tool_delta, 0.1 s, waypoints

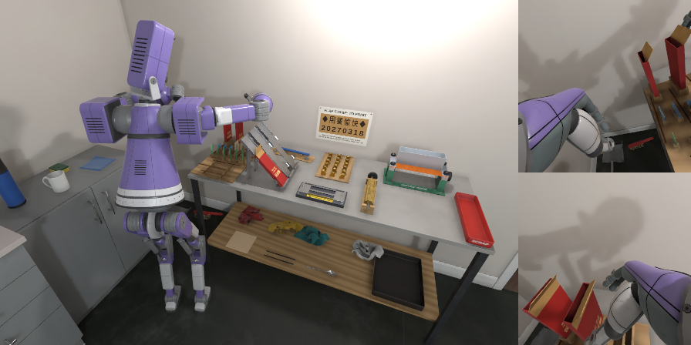R -94 660 1674, -62 77 15, 39 14 91, 88, tips 15 -5 124, 23 98 125, 6 98 125, -10 40 66. L -417 621 1558, 0 100 0, -4 0 -100, 5, tips 15 -32 124, 16 -61 125, 6 -44 74, -10 -40 66. Base. Camera 881, -1 54 84, 100 1 0

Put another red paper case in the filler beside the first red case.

R500503528500498500499t500500500i500499500m500500500r500500500 L500500500500500500501t500500500i500500500m500500499r500500500 B500500500
